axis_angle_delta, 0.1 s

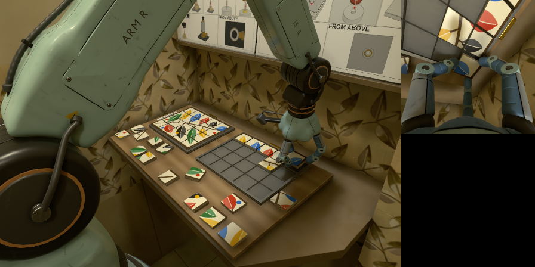R 502 -153 852, 16 3 -99, 93 -34 14, 45, tips 0 -29 145, 27 16 146, -28 15 146. Base. Camera -103 -288 1294, 70 50 -51, 54 -84 -9

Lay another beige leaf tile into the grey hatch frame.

position: 0.0 0.1 -0.3; gripper: 3.0; thumb: 0.0 1.0 -0.4; index: -1.6 -0.8 -0.6; middle: 1.6 -0.9 -0.6
